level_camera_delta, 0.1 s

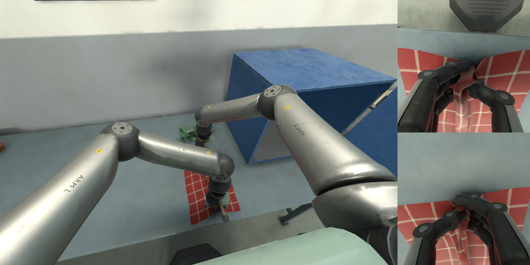R 27 677 484, 1 100 1, 99 -1 17, 0, tips 0 -5 141, 23 -4 141, 0 12 146, -23 3 144. L 76 677 214, 3 100 0, -98 3 -17, 0, tips 0 5 140, 23 1 142, 0 -11 146, -23 -3 143. Base. Head -12 45. Camera 694, 0 71 71, 100 0 0

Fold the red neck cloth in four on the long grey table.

R501501500500500500500t500516491i500499500m500483494r500491496 L500501500500500500500t500484491i500503498m500517494r500506497 B500500500
